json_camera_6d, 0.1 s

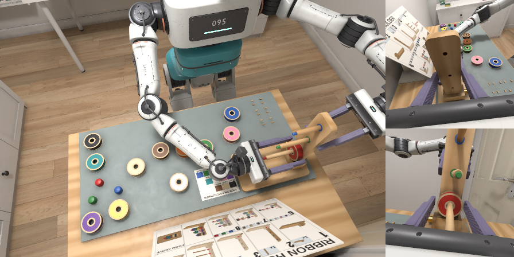R 332 73 740, 97 -23 10, 25 85 -47, 76. L 367 25 672, -79 46 40, -25 -85 47, 60. Base. Camera 799, -1 -48 -88
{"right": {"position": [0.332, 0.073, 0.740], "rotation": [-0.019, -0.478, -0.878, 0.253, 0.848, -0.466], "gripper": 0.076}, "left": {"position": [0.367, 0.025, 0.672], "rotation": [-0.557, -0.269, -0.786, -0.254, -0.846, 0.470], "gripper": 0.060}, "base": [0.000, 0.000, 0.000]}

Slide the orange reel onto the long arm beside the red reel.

{"right": {"position": [0.326, 0.074, 0.740], "rotation": [-0.018, -0.477, -0.879, 0.250, 0.849, -0.466], "gripper": 0.076}, "left": {"position": [0.367, 0.025, 0.672], "rotation": [-0.557, -0.270, -0.786, -0.254, -0.845, 0.470], "gripper": 0.050}, "base": [0.000, 0.000, 0.000]}
